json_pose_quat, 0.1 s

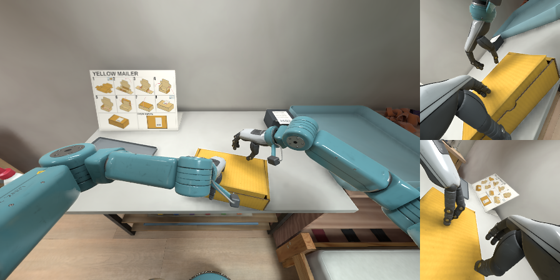R 507 -124 1031, 15 14 -98, 73 65 21, 48, tips 16 12 124, 22 76 126, 3 76 126. L 390 -22 1009, 5 -2 -100, -94 34 -5, 92, tips 15 7 125, 21 -101 126, 4 -101 125. Base. Head 0 42. Camera 132 0 1428, 74 0 -67, 0 -100 0
{"right": {"position": [0.507, -0.124, 1.031], "rotation": [0.042, 0.406, 0.908, 0.096], "gripper": 0.048, "thumb": [0.016, 0.012, 0.124], "index": [0.022, 0.076, 0.126], "middle": [0.003, 0.076, 0.126]}, "left": {"position": [0.390, -0.022, 1.009], "rotation": [0.016, -0.576, 0.817, -0.021], "gripper": 0.092, "thumb": [0.015, 0.007, 0.125], "index": [0.021, -0.101, 0.126], "middle": [0.004, -0.101, 0.125]}, "base": [0.000, 0.000, 0.000], "head": [-0.001, 0.734]}

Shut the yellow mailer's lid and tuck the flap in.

{"right": {"position": [0.504, -0.155, 1.039], "rotation": [0.042, 0.405, 0.908, 0.096], "gripper": 0.042, "thumb": [0.015, 0.018, 0.124], "middle": [0.004, 0.075, 0.126]}, "left": {"position": [0.389, -0.022, 0.994], "rotation": [0.013, -0.576, 0.817, -0.016], "thumb": [0.015, 0.006, 0.125], "index": [0.021, -0.101, 0.125], "middle": [0.004, -0.100, 0.125]}, "head": [0.001, 0.735]}
